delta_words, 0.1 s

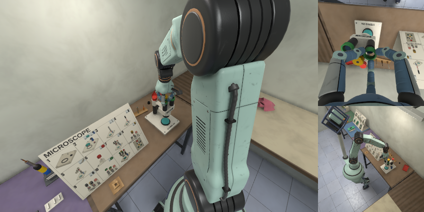R 32 476 505, 3 100 7, -94 5 -32, 30, tips 0 -24 146, 18 10 145, -20 12 146. Base. Camera 1543, 0 72 70, 100 0 0

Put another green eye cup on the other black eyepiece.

R down 2 away 1 tipaway 0 close 15t500507497i499499500m504494498
